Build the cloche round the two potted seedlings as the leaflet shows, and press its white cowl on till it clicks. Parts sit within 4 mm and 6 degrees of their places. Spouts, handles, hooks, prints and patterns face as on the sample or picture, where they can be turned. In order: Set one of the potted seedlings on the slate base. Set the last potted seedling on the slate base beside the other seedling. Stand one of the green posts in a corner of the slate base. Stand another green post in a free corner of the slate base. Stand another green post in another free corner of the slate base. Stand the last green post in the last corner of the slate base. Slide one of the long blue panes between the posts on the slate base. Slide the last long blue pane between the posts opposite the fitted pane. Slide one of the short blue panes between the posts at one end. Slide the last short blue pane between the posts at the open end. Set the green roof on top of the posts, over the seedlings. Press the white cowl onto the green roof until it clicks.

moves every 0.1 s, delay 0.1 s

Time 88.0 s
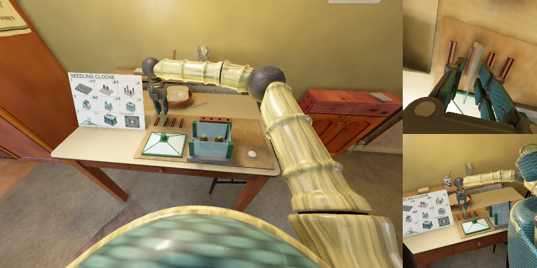C546 R440614408500600499599500489028e548550357

hold
hold
R500499499500500500472
hold
hold
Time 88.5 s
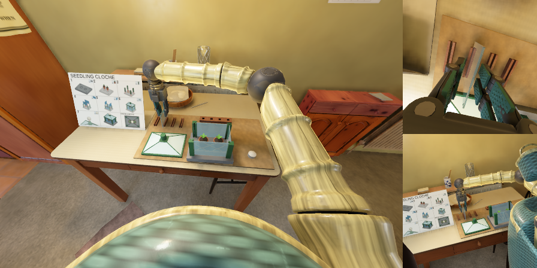C546 R441615408500600499599500489024e549551358

hold
hold
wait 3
R500493500
R500486499
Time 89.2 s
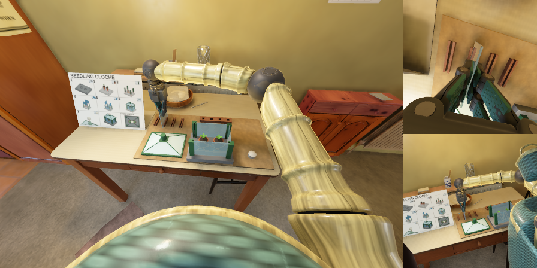C546 R440615408500600499599500489002e549551358

R503477496
R507472492e509489498
R515473484
R523478476500499500500
